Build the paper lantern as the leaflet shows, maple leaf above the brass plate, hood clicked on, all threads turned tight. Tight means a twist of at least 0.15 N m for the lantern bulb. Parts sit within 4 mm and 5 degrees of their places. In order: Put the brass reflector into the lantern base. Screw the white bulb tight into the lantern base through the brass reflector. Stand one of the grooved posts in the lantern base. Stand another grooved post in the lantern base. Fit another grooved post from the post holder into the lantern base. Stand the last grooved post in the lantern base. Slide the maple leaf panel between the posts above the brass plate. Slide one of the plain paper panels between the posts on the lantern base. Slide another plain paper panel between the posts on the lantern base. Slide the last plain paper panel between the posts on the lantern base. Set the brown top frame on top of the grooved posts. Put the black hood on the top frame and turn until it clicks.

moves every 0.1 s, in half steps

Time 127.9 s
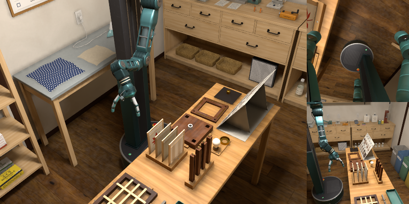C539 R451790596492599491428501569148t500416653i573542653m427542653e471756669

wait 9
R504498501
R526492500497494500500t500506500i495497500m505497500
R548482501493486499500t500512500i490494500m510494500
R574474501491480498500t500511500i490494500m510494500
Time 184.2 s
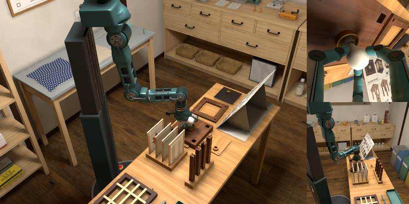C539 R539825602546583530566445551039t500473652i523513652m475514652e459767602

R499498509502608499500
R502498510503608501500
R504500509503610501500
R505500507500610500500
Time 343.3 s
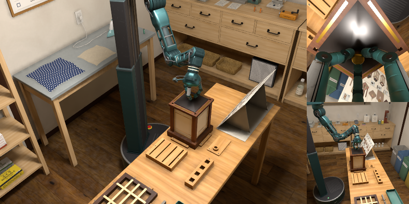C539 R540778602499600500541500591018t500484651i514508652m483510651e518755666

hold
hold
R500502500
R498506501
R498508501
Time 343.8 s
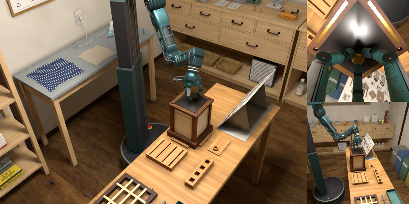C539 R540779602499600500541500591018t500484651i514508652m483510651e518755666

R500506500
hold
hold
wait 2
R501504502t500512494i484491491m516491492
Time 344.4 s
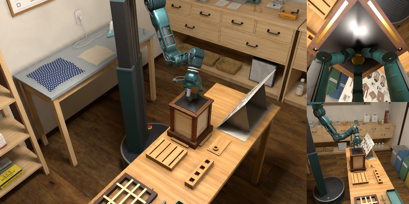C539 R540779602499600500541500591018t500484651i514508652m483510651e518755666

Rt500499500i499500500m501500500
Ri501500500m499500500
R500504500t500499500i501501500m499501500
Rt500499500i501501500m499501500
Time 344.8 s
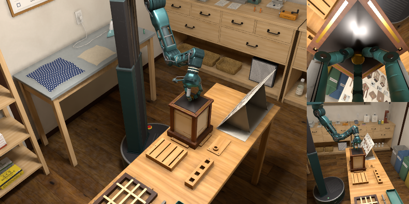C539 R540779602499600500541500591023t500481652i516509652m481511652e518755666

Rt500498500i502501500m498501500
Rt500490500i509505500m492505500
Rt500486500i513507499m490506500
Rt500489500i510506500m492504500
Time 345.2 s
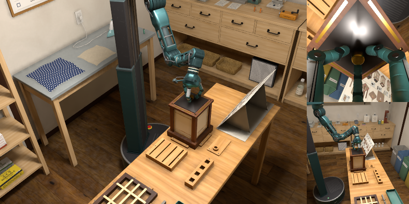C539 R540780602499600500541500591043t500470652i525515652m474515652e518755667

Ri505503500
hold
hold
R500488500
R500464500
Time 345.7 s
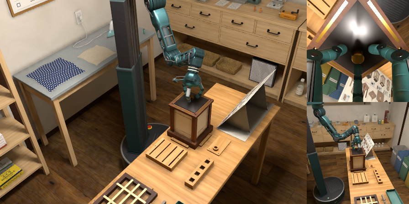C539 R540778602499600501541500591049t500467652i528516652m472516652e518755666

R494446502496506498500
R482442505488514493500
R458448513479528490500
R428460522471540488500
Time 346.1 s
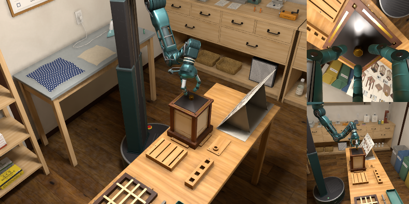C539 R534766603504599488554508584049t500467652i528516652m472516652e517755666

R404470528467546486500
R390478530464550486500
R390484530465548487500
R398488527468544488500
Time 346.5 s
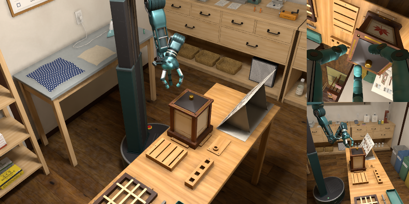C539 R511762609506592461581518556049t500467652i528516652m472516652e507762678

R413492525473538492500
R431494520478532493500
R451496513485522496500
R468498507491514497500
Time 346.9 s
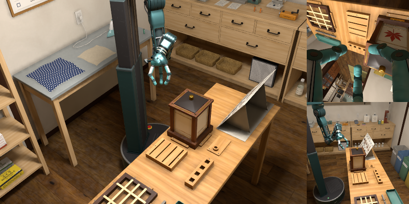C539 R497760612502585447591520536049t500467652i528516652m472516652e500765688

R482498502494508499500
hold
hold
hold
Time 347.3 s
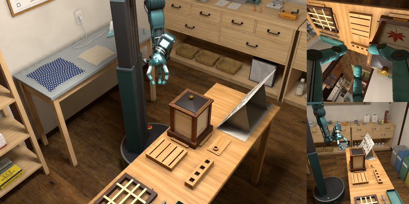C539 R496760612501584446592520533049t500467652i528516652m472516652e499766689

hold
hold
hold
hold
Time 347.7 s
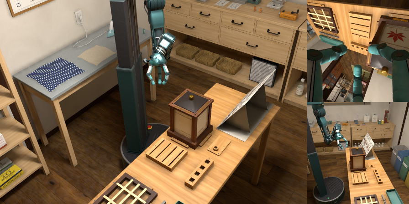C539 R496760612501584446592521533049t500467652i528516652m472516652e499766689

hold
hold
hold
hold
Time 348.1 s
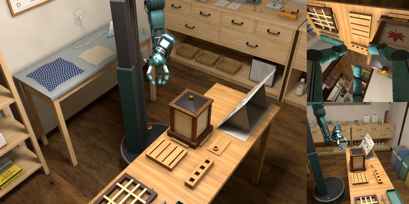C539 R496760612501584446592521533049t500467652i528516652m472516652e499766689

done
